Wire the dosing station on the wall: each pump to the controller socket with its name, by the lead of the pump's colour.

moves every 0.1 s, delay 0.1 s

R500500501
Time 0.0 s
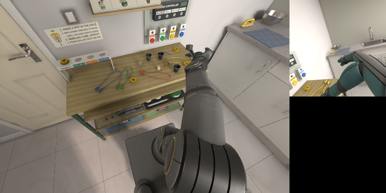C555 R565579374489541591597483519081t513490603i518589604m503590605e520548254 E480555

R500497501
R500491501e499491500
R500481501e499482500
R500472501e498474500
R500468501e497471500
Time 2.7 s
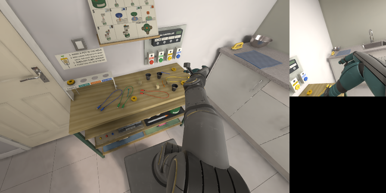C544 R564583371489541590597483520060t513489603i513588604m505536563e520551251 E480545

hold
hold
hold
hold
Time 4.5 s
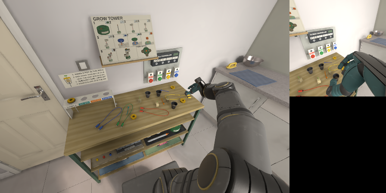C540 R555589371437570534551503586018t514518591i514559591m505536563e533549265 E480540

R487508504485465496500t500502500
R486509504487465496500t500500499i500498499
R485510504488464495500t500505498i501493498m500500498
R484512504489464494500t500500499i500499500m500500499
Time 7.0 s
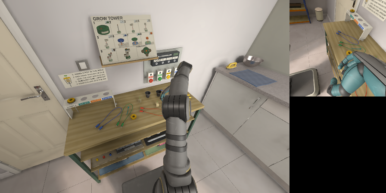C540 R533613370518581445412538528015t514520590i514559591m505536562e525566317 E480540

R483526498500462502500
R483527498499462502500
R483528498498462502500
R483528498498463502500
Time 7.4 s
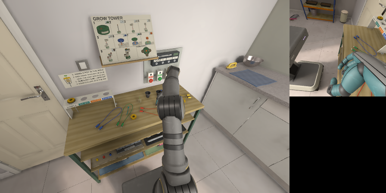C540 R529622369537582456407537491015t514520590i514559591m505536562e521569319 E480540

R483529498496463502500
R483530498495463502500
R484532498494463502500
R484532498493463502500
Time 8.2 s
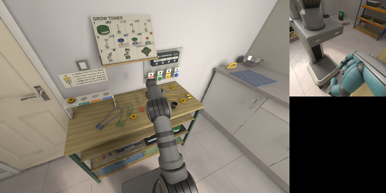C540 R520641369559579483442526423015t514520590i514559591m505536562e511578324 E480540

R485535498487465499500e475524506
R485535498487465498500
R485535498487465498500
R486535498487465498500
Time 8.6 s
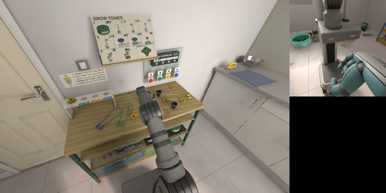C540 R515652369564577495476514404015t514520590i514559591m505536562e504585326 E480540

R487534498488467498500
R488529498489471499500
R491523498491477499500
R494514499495485499500
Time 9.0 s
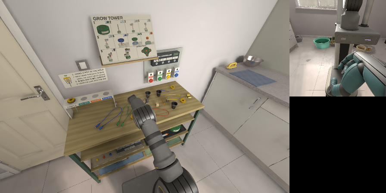C540 R511662368565576507508502400015t514520590i514559591m505536562e498591326 E480540

R497507499
R499503500499497500500
hold
hold
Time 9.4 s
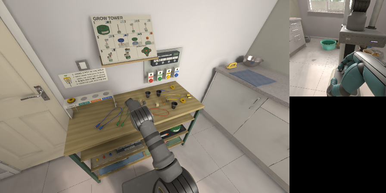C540 R510664368565575510515500401015t514520590i514559591m505536562e496591326 E480540

hold
hold
B502496500
B505490501
B508483501
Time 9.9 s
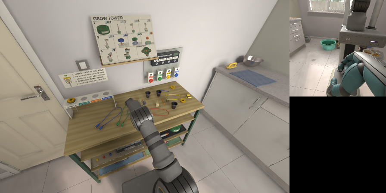C540 R511664369565575510515500401015t514520590i514559591m505536562e497592327 E480540

B511475502
B514468502
B517462502
B520456503
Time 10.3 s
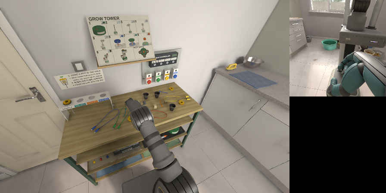C540 R511664369565576510515500401015t514520590i514559591m505536562e498592328 E480540

B523451503
B525446504
B527442504
B528438504
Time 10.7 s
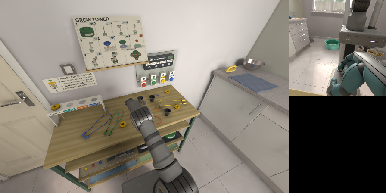C540 R511664368565576510515500401015t514520590i514559591m505536562e499592328 E480540

B529436504
B530434504
B530433504
B530433505
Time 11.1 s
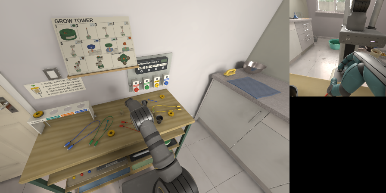C540 R510664368565576510515500401015t514520590i514559591m505536562e499592329 E480540

B530434505
B530436504
B529438504
B527441504
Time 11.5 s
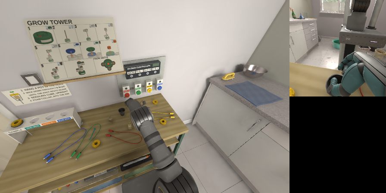C540 R510664368565576510515500401015t514520590i514559591m505536562e499592328 E480540

B525444504
B523449503
B521455503
B518461503
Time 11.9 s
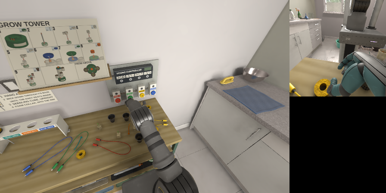C540 R510664368565576510515500401015t514520590i514559591m505536562e498592327 E480540

B515467502
R500499499 B512473501
B509480501
B506488501
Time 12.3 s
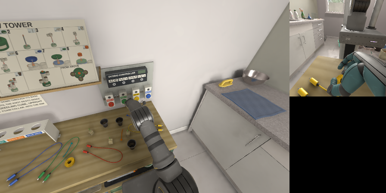C540 R510664368565576510515500401015t514520590i514559591m505536562e497592326 E480540

hold
hold
hold
hold
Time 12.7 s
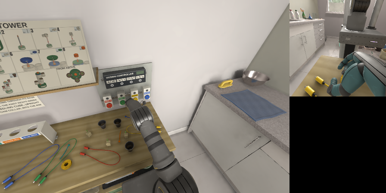C540 R510664368565576510515500401015t514520590i514559591m505536562e496591326 E480540

hold
hold
hold
R507507504500501500500t500501500i500499500
R514515509t501506498i501495498m500500499
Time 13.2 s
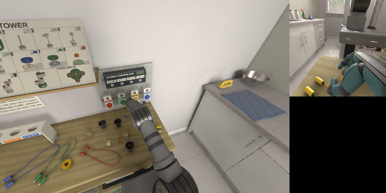C540 R510664368565576510515500401015t514520590i514559591m505536562e496592326 E480540

R522525515500502500500t500502500i500498500m500501500
R528531520500503500500t501506498i501494498m500500498
R531535522500503500500t500499500i500499500m500500501
R531535521501503500500t500498501i500502501
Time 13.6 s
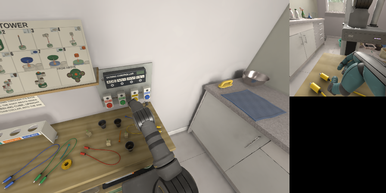C540 R517671373565575508512499401009t514524589i515554590m505537561e500601331 E480540

R526532517501502500500
R520528512
R513524507500501500500
R509521504
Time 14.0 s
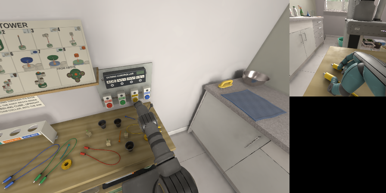C540 R525681378565575506510500400013t514522590i515557591m505537563e504612334 E480540

R505515502
hold
hold
R501502500
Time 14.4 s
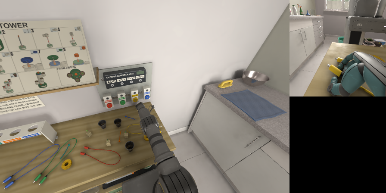C540 R526685379565575506510500400013t514522591i515557591m505537561e506616334 E480540

hold
hold
R501500497500501500500t500505500i500495500
R501499494500503500500
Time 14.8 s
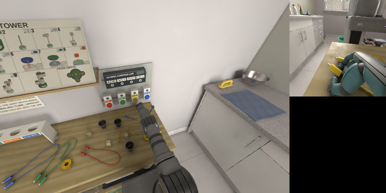C540 R526685379565575506510500400013t514522590i515557591m505537561e506616334 E480540

R501499494i500495500
Ri500495500
Rt500501500i500495500
R500499499t500497500i501497500
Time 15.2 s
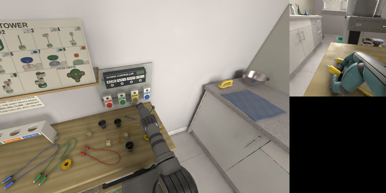C540 R526685377565576505507500400005t514526591i515551592m505536562e505614334 E480540

Rt500501498i500497498m500500499
R500499500t501506496i501494496m500500497
Rt501506497i501497497
Rt500504499i500498499m500500497
